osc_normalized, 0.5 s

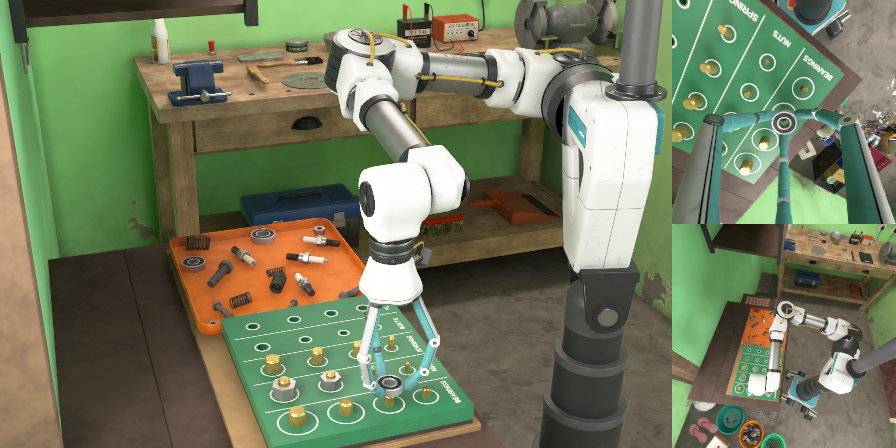R 356 248 83, -1 0 -100, -41 91 0, 34, tips 0 -23 198, 21 11 199, -21 12 199. Base. Camera 401 1334 825, 3 -91 -41, -100 -3 -1

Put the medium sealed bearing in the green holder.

[0.000, 0.002, -0.093, 0.000, 0.000, 0.000, 0.77, 0.000, -0.005, 0.006, -0.004, 0.009, -0.006, 0.000, 0.000, 0.000, 0.000, 0.000, 0.000]
